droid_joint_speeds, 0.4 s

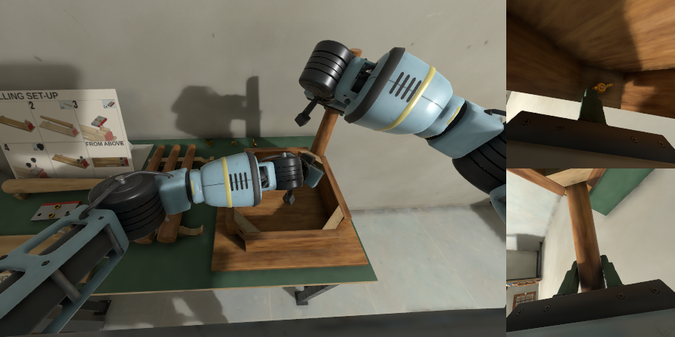R joints 116 30 -76 91 37 -108 92, 660 -255 254, 53 -52 -67, 71 71 1, 37. L joints 100 -3 -90 75 29 -45 52, 590 -209 87, 59 -57 -57, 71 70 2, 0. Torso joints 360. Base. Camera 208 -3 519, 66 -3 -75, -5 -100 0

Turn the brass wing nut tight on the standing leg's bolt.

[0.00, 0.00, 0.00, 0.00, 0.00, 0.00, 0.00, 0.76, -0.16, 0.01, -0.06, -0.19, -0.14, 0.22, 0.00, 1.00, -0.001, 0.000, 0.000, 0.000]
